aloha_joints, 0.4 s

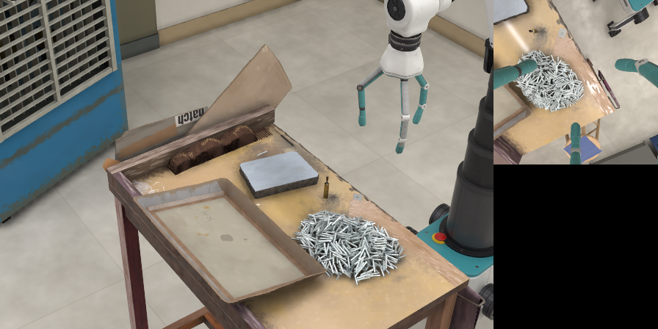R joints 109 18 -99 105 105 -82 -30, 522 51 247, 0 1 -100, -41 91 1, 119, tips 0 -65 200, 57 33 200, -58 33 200. Torso joints 379. Camera 1635 911 1225, -50 -61 -62, -77 64 1
[1.902, 0.316, -1.729, 1.833, 1.836, -1.436, -0.519, 0.68, 0.000, -0.065, 0.200, 0.057, 0.033, 0.200, -0.058, 0.033, 0.200, 0.379]

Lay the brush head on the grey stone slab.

[1.845, 0.498, -1.805, 2.042, 1.712, -1.376, -0.835, 0.48, 0.000, -0.046, 0.200, 0.041, 0.024, 0.200, -0.041, 0.024, 0.200, 0.379]
